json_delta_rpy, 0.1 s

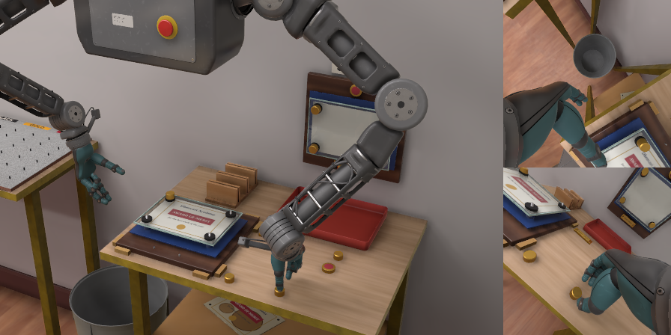R -32 -305 42, 0 0 -100, 99 16 0, 32, tips 15 23 124, 24 70 125, 6 70 125, -10 40 66. L 89 241 94, 0 -87 -50, 0 -50 87, 96, tips 15 12 123, 24 -106 124, 6 -106 125, -10 -41 66. Base. Camera -1231 -764 1025, 80 36 -47, 42 -91 1

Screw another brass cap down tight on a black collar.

{"right": {"position": {"x": -0.3, "y": 1.0, "z": -2.5}}}
